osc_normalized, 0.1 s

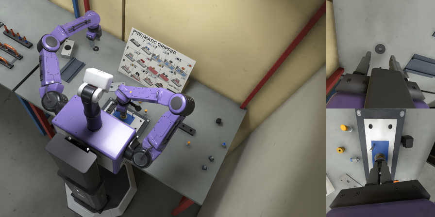R 285 2 90, 0 1 -100, -98 -20 0, 10. L 605 423 69, 0 0 -100, -99 -11 0, 55. Base. Camera -322 -373 1547, 45 12 -88, 49 -86 13

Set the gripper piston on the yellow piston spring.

[0.004, -0.004, -0.047, 0.000, 0.000, 0.000, 0.99, 0.000, 0.000, 0.000, 0.000, 0.000, 0.000, -0.17, 0.000, 0.000, 0.000]
